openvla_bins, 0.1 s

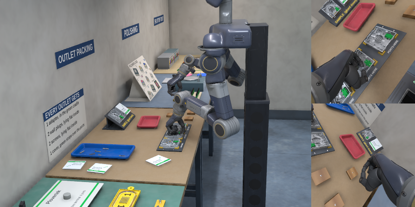R 117 -44 2393, 4 96 28, -95 12 -29, 0, tips 17 39 106, 19 51 107, 6 43 69, -10 41 61, -21 40 55. L 127 167 2066, 35 90 25, 77 -12 -63, 3, tips 17 -33 106, 19 -58 108, 7 -44 66, -10 -42 58, -22 -41 53. Base. Camera 756, -4 -96 -28

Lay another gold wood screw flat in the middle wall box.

128 128 128 128 128 128 0 128 128 128 128 128 128 128 128 128 128 128 128 128 128 128 128 127 128 128 128 128 8 128 128 128 128 128 128 128 128 129 128 129 130 128 128 128 128 128 128
